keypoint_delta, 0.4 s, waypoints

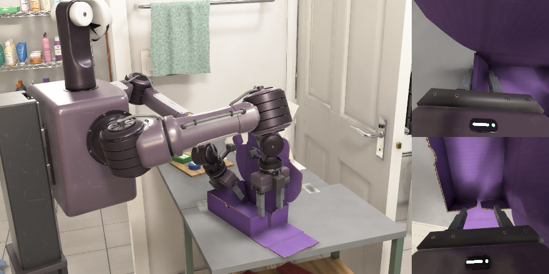R 167 641 1231, 1 100 1, 81 -2 58, 63. L 78 683 1424, 49 82 31, 54 0 -84, 34. Base. Camera 716, -1 32 95, 100 4 0

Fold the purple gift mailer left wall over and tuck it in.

R502515499493499494500503499 L495504508498501504503501496 B500500500
